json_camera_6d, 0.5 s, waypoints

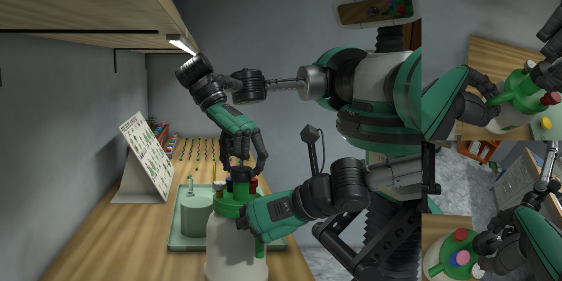R 62 55 790, 0 98 20, 84 10 -54, 50, tips 15 14 124, 23 80 126, 7 79 125, -10 40 66, -21 39 59. L 91 151 736, -5 40 91, 97 -20 14, 10, tips 15 -35 124, 24 -60 126, 6 -60 125, -10 -43 56, -22 -42 51. Base. Camera 474, 1 -98 -20
{"right": {"position": [0.062, 0.055, 0.790], "rotation": [0.549, -0.166, 0.819, 0.836, 0.104, -0.539], "gripper": 0.050, "thumb": [0.015, 0.014, 0.124], "index": [0.023, 0.080, 0.126], "middle": [0.007, 0.079, 0.125], "ring": [-0.010, 0.040, 0.066], "little": [-0.021, 0.039, 0.059]}, "left": {"position": [0.091, 0.151, 0.736], "rotation": [-0.235, -0.894, 0.381, 0.971, -0.195, 0.140], "gripper": 0.010, "thumb": [0.015, -0.035, 0.124], "index": [0.024, -0.060, 0.126], "middle": [0.006, -0.060, 0.125], "ring": [-0.010, -0.043, 0.056], "little": [-0.022, -0.042, 0.051]}, "base": [0.000, 0.000, 0.000]}

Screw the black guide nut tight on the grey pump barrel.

{"right": {"position": [0.062, 0.055, 0.790], "rotation": [0.549, -0.166, 0.819, 0.836, 0.105, -0.539], "gripper": 0.034, "thumb": [0.015, 0.024, 0.124], "index": [0.023, 0.069, 0.126], "middle": [0.007, 0.070, 0.125], "ring": [-0.010, 0.041, 0.065], "little": [-0.021, 0.039, 0.059]}, "left": {"position": [0.091, 0.150, 0.736], "rotation": [-0.235, -0.894, 0.381, 0.971, -0.196, 0.140], "gripper": 0.000, "thumb": [0.020, -0.066, 0.109], "index": [0.021, -0.044, 0.119], "middle": [0.005, -0.044, 0.117], "ring": [-0.011, -0.044, 0.055], "little": [-0.021, -0.041, 0.052]}, "base": [0.000, 0.000, 0.000]}
